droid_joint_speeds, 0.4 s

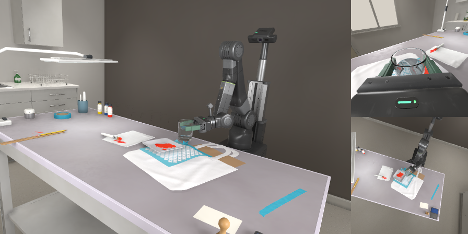R joints 13 34 132 -156 70 -6, 509 -130 136, 80 -58 -13, -58 -81 0, 78. Torso joints 453. Camera 1458 490 450, -79 -57 -23, -59 80 7

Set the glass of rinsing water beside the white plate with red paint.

[-0.24, 0.24, 0.06, 0.12, 0.29, 0.11, 0.38, 0.000]
